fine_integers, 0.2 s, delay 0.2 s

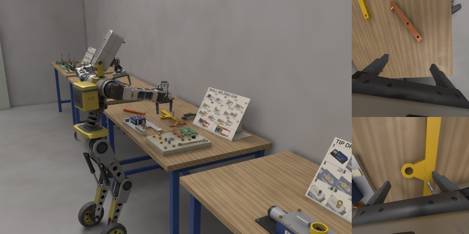R 539 -49 914, 0 0 -100, 100 -6 0, 110. L 434 383 1060, 19 -17 -97, -76 60 -26, 110. Base. Camera -953 -2074 1664, 59 75 -30, 78 -62 0
53900,-4904,91439,-22831,-21558,-27,11000,43392,38322,105962,-13139,27226,-3659,11000,0,0,0

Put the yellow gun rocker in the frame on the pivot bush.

56494,-4084,90715,-24502,-19679,-125,11000,43391,38331,105954,-13141,27230,-3670,11000,-9,-1,1
